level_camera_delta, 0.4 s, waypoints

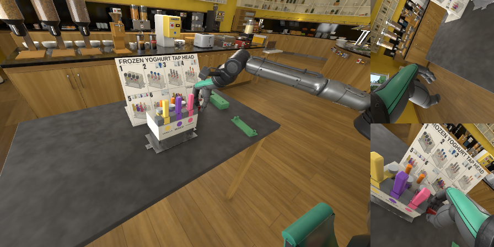R 75 291 492, -3 100 -2, -56 0 83, 12, tips 14 32 124, 23 58 125, 5 59 125, -10 43 56, -22 42 50. L -471 216 48, -26 96 -1, 11 2 -99, 38, tips 15 -20 124, 24 -73 125, 6 -73 126, -10 -40 66, -21 -39 59. Base. Head -26 30. Camera 433, 4 61 79, 100 -7 0

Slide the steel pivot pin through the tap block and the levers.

R494499497500500500488t503528489i498486494m500487494r500499501l501499501 L499501500t500501500i500500500m501500500r500500500l500500499 B500500500
